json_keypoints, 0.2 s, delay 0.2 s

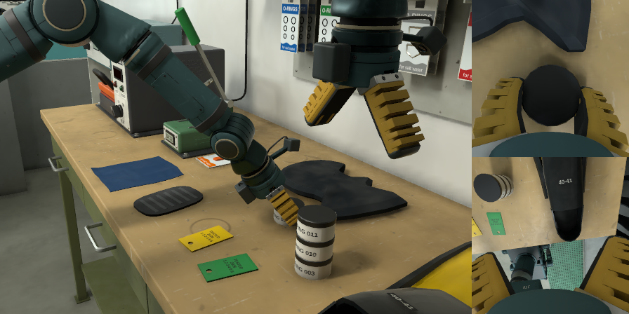R 584 -311 283, 0 0 -100, 0 -100 0, 87. L 724 -15 26, 55 -16 -82, -28 -96 0, 54. Camera 233 -646 439, 47 80 -36, 86 -51 0
{"right": {"points": [584.0, -311.4, 403.5, 584.0, -257.9, 283.5, 584.0, -364.9, 283.5]}, "left": {"points": [657.8, 4.5, 123.8, 713.4, -50.6, 25.6, 734.2, 20.5, 25.5]}}

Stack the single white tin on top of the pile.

{"left": {"points": [655.2, -3.0, 184.4, 710.0, -55.9, 86.3, 730.8, 4.9, 86.2]}}
